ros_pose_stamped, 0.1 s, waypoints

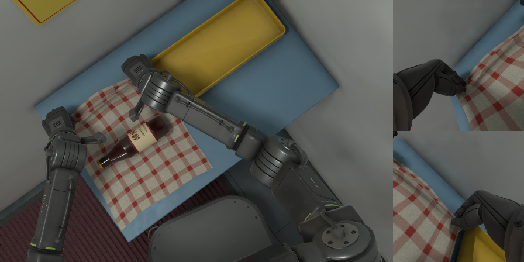R 592 -12 23, 6 1 -100, 96 27 6, 0, tips 12 29 105, 14 42 105, 2 40 106, -11 38 102, -23 40 91. L 552 185 22, 5 1 -100, -99 -10 -5, 0, tips 12 -32 105, 20 -41 105, 4 -42 106, -11 -38 102, -24 -40 92. Base. Camera 257 -40 1296, 12 -4 -99, -40 -92 -1
right_pose: {position: {x: 0.5919, y: -0.0116, z: 0.0234}, orientation: {x: 0.602, y: 0.798, z: 0.023, w: 0.020}}
right_gripper: {position: 0.0000}
right_thumb: {thumb_x: 0.0118, thumb_y: 0.0287, thumb_z: 0.1052}
right_index: {index_x: 0.0142, index_y: 0.0418, index_z: 0.1051}
right_middle: {middle_x: 0.0024, middle_y: 0.0400, middle_z: 0.1061}
right_ring: {ring_x: -0.0107, ring_y: 0.0380, ring_z: 0.1025}
right_little: {little_x: -0.0234, little_y: 0.0397, little_z: 0.0915}
left_pose: {position: {x: 0.5522, y: 0.1849, z: 0.0217}, orientation: {x: -0.742, y: 0.670, z: -0.015, w: 0.018}}
left_gripper: {position: 0.0000}
left_thumb: {thumb_x: 0.0121, thumb_y: -0.0316, thumb_z: 0.1054}
left_index: {index_x: 0.0199, index_y: -0.0410, index_z: 0.1052}
left_middle: {middle_x: 0.0038, middle_y: -0.0423, middle_z: 0.1063}
left_ring: {ring_x: -0.0107, ring_y: -0.0381, ring_z: 0.1020}
left_little: {little_x: -0.0236, little_y: -0.0398, little_z: 0.0921}
base: {forward: 0.0000, left: 0.0000, turn_left: 0.000}

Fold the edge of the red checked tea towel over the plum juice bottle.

right_pose: {position: {x: 0.5665, y: -0.0168, z: 0.0669}, orientation: {x: 0.601, y: 0.795, z: 0.063, w: 0.055}}
right_thumb: {thumb_x: 0.0138, thumb_y: 0.0474, thumb_z: 0.0983}
right_index: {index_x: 0.0165, index_y: 0.0310, index_z: 0.1008}
right_middle: {middle_x: 0.0038, middle_y: 0.0336, middle_z: 0.1027}
right_ring: {ring_x: -0.0107, ring_y: 0.0379, ring_z: 0.1025}
right_little: {little_x: -0.0233, little_y: 0.0403, little_z: 0.0915}
left_pose: {position: {x: 0.5264, y: 0.1806, z: 0.0646}, orientation: {x: -0.740, y: 0.668, z: -0.049, w: 0.061}}
left_thumb: {thumb_x: 0.0141, thumb_y: -0.0507, thumb_z: 0.0975}
left_index: {index_x: 0.0165, index_y: -0.0321, index_z: 0.1013}
left_middle: {middle_x: 0.0041, middle_y: -0.0355, middle_z: 0.1037}
left_ring: {ring_x: -0.0106, ring_y: -0.0387, ring_z: 0.1017}
left_little: {little_x: -0.0235, little_y: -0.0397, little_z: 0.0921}
base: {forward: 0.0001, left: -0.0001, turn_left: 0.000}
